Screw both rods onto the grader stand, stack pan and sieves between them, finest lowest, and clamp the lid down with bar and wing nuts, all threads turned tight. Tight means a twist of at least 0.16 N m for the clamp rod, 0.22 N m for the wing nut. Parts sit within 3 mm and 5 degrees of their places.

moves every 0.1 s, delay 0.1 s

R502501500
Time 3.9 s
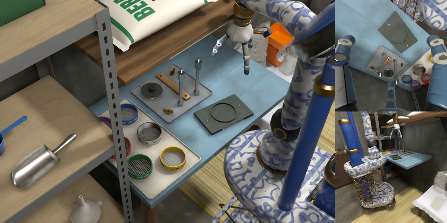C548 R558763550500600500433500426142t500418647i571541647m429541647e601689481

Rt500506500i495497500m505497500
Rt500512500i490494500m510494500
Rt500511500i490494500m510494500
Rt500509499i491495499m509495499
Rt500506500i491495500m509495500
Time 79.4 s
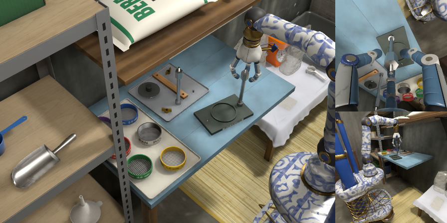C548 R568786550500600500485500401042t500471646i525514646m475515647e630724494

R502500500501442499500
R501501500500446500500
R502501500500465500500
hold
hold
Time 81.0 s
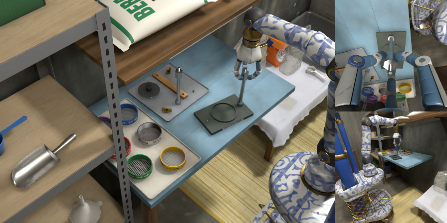C548 R568787550500600500478500402021t500481646i515509646m484510646e630724493

R502500501500560501500t500513494i485491491m517488490
R502500501499560500500m517488489
R502500501499560501500
R502500501500560501500
R503499501500560501500
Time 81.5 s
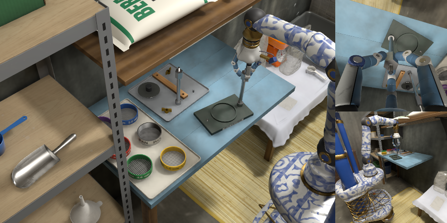C548 R568787550500600501403500474021t500481646i515509645m484510646e630724493

R503500501499560500500
R503500501499560501500
R503500501500560501500
R503500501500560501500
R503500501499560500500
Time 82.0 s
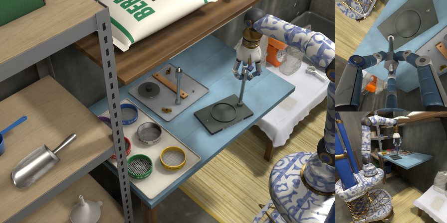C548 R568787550500600500432499574021t500481646i515509646m485511646e629724493

R504500501499560500500
R504500501500560500500i483492491m515487490
R504499500500560501500
R504500500500560501500
R504500500500560500500
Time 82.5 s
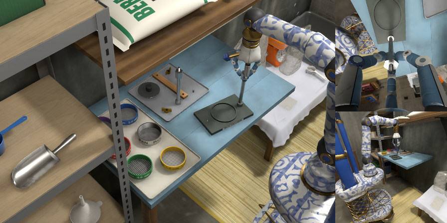C548 R568787550499600500523500597021t500481646i516509646m485510646e629724493

R503500500500559500500
R503500500500559501500
R503500500500560501500
R503500500499560500500
R503500499499560500500
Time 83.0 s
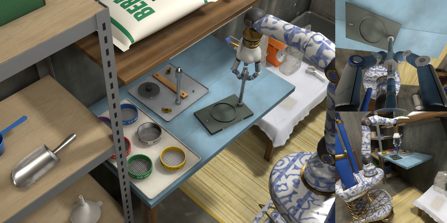C548 R568787550500600500599500514020t500481646i515508645m484509646e628724492

R503500499500560500500
R503500499500556501500
R502500500500535501500t500514493i486492492
R502500500500514500500
Rt500512494i489494494m514491492
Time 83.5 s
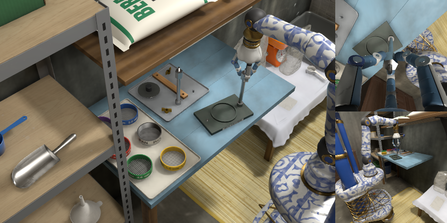C548 R568787550500600501582501443020t500481646i514508645m484509646e628724492

Rt500510496i491495496m511492494
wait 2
R502500500500499500500t500505498i495497498m506496497
R502500500500497500500t500500499i499500500m501500500
R502500500500493500500t500499500i501500500m499500500
R501500500500486500500t500499500i501501500m499501500
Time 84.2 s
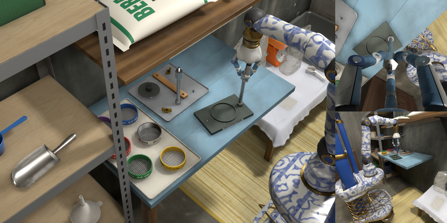C548 R568787550500600501584500445023t500479646i515509646m482509646e628724492

R501500500500474500500t500498500i502501500m498501500
R502501500500462500500t500498500i502501500m498502500
R502501500500451500500t500494500i508504500m494504500
R502501500500444499500
R502500501500441499500t500496500m496503500
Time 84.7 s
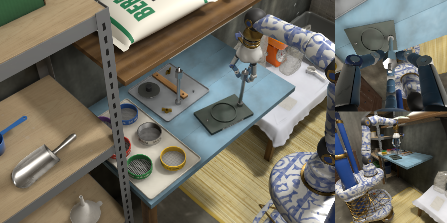C548 R568787550500600500600500506033t500474646i520512646m478512646e629724492

R501501501500440500500t500498500i503502500m498502500
R501501501500440500500
R502501500500439500500
R502500500500440500500i501500500
R502500500500440500500
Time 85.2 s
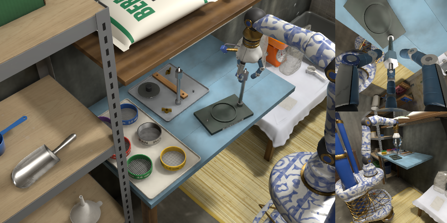C548 R568787550500600500540500592041t500471646i524514646m475514646e629724492

R501501500501440499500
R502501501501439499500
R502501501500439500500
R502501500500440500500
R501501500500440499500
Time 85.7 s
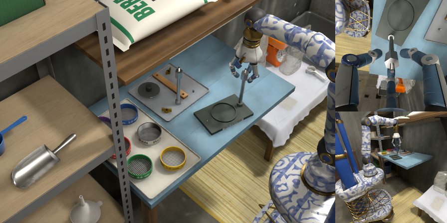C548 R568787550500600500446500584041t500471646i525514646m475514646e629724493

R501500500501440499500
R502501501500440499500
R502501500500444500500
R501501500500463500500
hold
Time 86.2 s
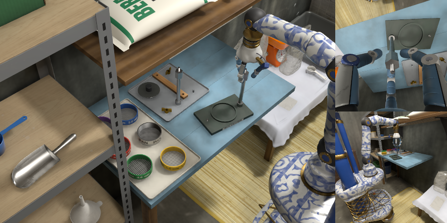C548 R568787550500600500400500492041t500471646i525514646m475514646e629724493

hold
hold
Rt500505500i496498500m504497500
R502501501500501500500t500511500i491495500m509495500
R502501501500503500500t500512500i490495500m510494500
R502501500500506500500t500511500i490494500m510494500
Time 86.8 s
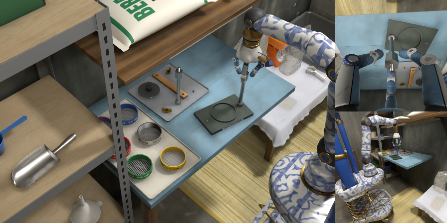C548 R568787550500600500402500481029t500479647i520511647m480511647e629724493

R502500500500514500500t500501499i497498498m504498498
R502501500500525500500t500506495i490494493m511494493
R502502500500539501500t500512492i483491489m518490488
R502501500500550501500t500513493i482491490m517489489
R502500500499555501500
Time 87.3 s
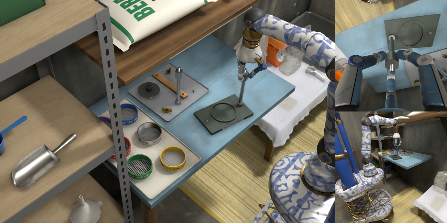C548 R568787550500600501404500527023t500482645i518509646m483510646e629724493

R502499500499556501500i482492491m516491491
R502499500500556501500
R502500500500556500500
R502500501500557501500
R501500501500558501500i479496490m514489491
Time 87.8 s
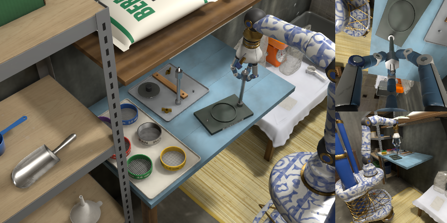C548 R568787550500600500472500596022t500483645i520506646m485511645e629724493

R502500501500557501500t500510495i478500490m513487491
R503500501499557501500i478503491m510485492
R503500501500557501500t500509496i481504493m506484494
R502500501500555500500t500511495i479504492m506482493
R502500501500543500500i478505492
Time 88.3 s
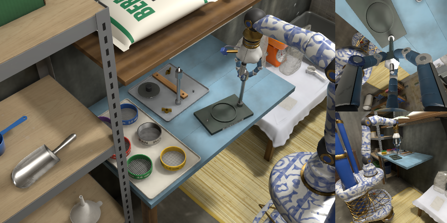C548 R568787550500600500567500574020t500482645i519503645m489513644e629724492

R502501500500494500500i477507492m505480493
Rt501513494i480510493m505476492
hold
R504501499
hold
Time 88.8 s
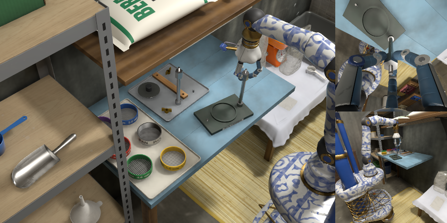C548 R568787550500600500570500571020t500481646i515505644m485513645e628724492

hold
R504501499500503500500
R504501499500507500500
R504501498500512500500
R504501498499515501500t501513493i483507494m509477490
R504501498499517501500
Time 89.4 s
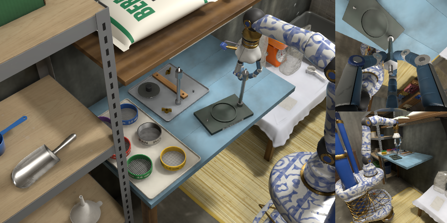C548 R568787550500600501578499562020t500482645i516504644m486514645e628724492

R504501498499517500500
R502500499500500500500
hold
R502500499
hold
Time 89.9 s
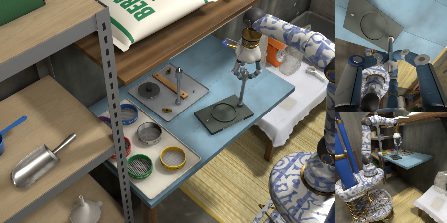C548 R568787551500600501583500555019t500483645i515503644m486515645e628724492

hold
R502500500
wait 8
Rt500508496i490504496m507485494
R502500499t500502499i497501499m501496499
Rt500499500i501500500m499500500
R502500499t500499500i501501500m499500500
Rt500498500i501502500m498500500
Rt500498500i501503500m497500500
Rt500492501i507508501m492501501
Rt500486501i514513502m484504501
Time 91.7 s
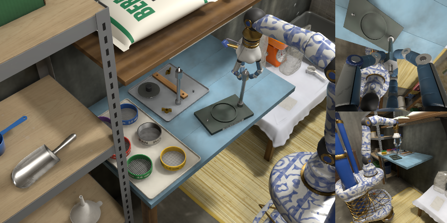C548 R568787550500600500584500555029t500478646i519506644m482517645e628724492

R502501500t500487501i514514502m487502501
Ri508508501
Rm497499500
hold
Rt500499500
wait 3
R500501499
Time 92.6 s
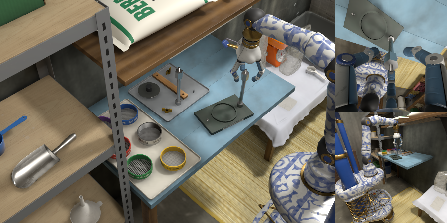C548 R568787550500600500584500555056t500464647i531518646m469518646e628724492

R495501496
R489501492
R483501488
R479501485501495501500
R477501484502483502500
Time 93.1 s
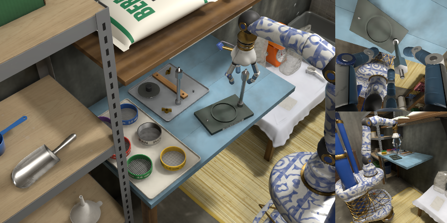C548 R562787546500600501583500555056t500464647i531518646m469518646e627725493

R479502485503470503500
R481504487505458504500
R482505490507450504500
R483505493509446503500
R484506497510446502500
